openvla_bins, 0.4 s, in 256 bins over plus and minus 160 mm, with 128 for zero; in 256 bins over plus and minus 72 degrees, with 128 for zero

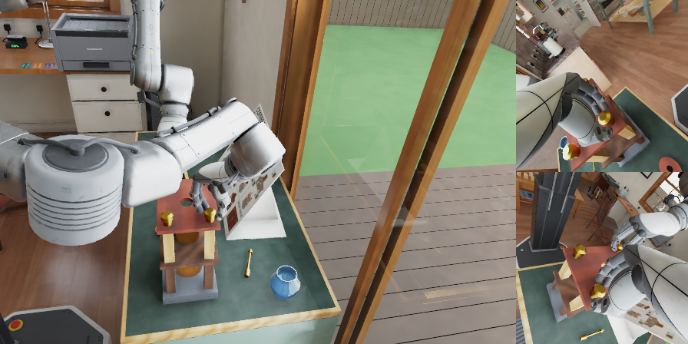R -108 87 874, -8 81 57, -77 -42 48, 31, tips 15 27 134, 25 74 136, 7 75 136, -11 43 71. L -229 10 967, -9 82 57, -3 -58 82, 30, tips 15 -28 134, 26 -73 135, 7 -74 135, -11 -43 71. Base. Camera 866, 9 -82 -57

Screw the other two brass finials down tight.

129 129 127 131 103 110 76 128 128 128 128 128 128 128 128 128 128 128 128 126 129 127 131 104 112 73 128 128 128 128 128 128 128 128 128 128 128 128 128 128 128
